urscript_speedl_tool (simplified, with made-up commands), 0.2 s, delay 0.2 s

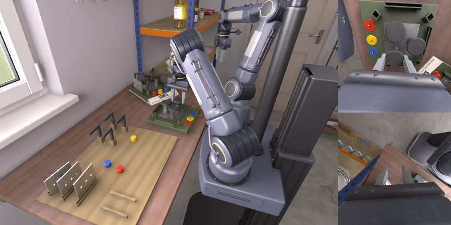R 301 368 1161, 0 100 0, 29 0 -96, 40. L 57 519 932, 0 100 0, -89 0 45, 48. Base. Camera 1482, 1 54 84, 100 -2 0

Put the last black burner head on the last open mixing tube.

right: speedl(in_tool([0.000, 0.000, 0.000, 0.00, 0.00, 0.00]), a=5)
right: rq_move(162)
left: speedl(in_tool([0.001, 0.001, 0.029, 0.00, 0.00, 0.00]), a=5)
left: rq_move(166)
set_base([0.000, 0.000, 0.00])
